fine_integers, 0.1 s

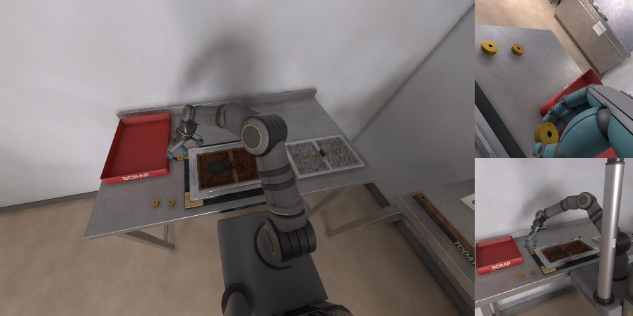R 454 308 68, -1 -1 -100, -22 98 -1, 21, tips 13 22 104, 20 55 105, 5 55 105. Base. Head -12 54. Camera 11 145 630, 57 -12 -81, -20 -98 0
45420,30791,6837,3475,-31138,104,2069,1255,2155,10388,2017,5470,10501,479,5498,10488,0,0,0,-2016,9497

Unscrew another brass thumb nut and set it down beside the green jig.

40105,34108,5643,3543,-31134,51,607,1320,3239,10107,1918,4841,10334,551,4934,10254,-9,-10,-3,-2034,9494
